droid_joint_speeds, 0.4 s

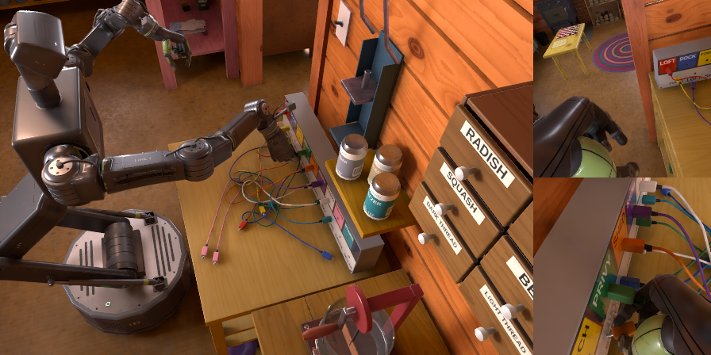R joints 89 7 -102 52 -119 78 -18, 700 -99 56, 59 25 -77, -4 -94 -34, 0, tips 4 39 122, 17 58 125, 7 45 63, -10 43 56, -22 42 51. L joints 74 66 -36 135 79 -96 82, 391 216 253, 9 -37 -93, -97 -24 0, 12, tips 15 -27 124, 15 -66 125, 6 -43 74, -10 -40 66, -21 -40 59. Torso joints 283. Base. Camera 321 -982 1125, 18 59 -78, 96 -28 1

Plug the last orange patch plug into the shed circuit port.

[0.02, 0.06, -0.01, 0.13, -0.01, 0.03, 0.06, 1.00, -0.005, -0.033, 0.019, -0.005, 0.033, 0.022, -0.001, -0.004, 0.011, 0.000, -0.004, 0.008, 0.000, -0.002, 0.005, 0.00, 0.00, 0.00, 0.00, 0.00, 0.00, 0.00, 0.88, 0.000, 0.000, 0.000, 0.000, 0.000, 0.000, 0.000, 0.000, 0.000, 0.000, 0.000, 0.000, 0.000, 0.000, 0.000, 0.000, 0.000, 0.000, 0.000]
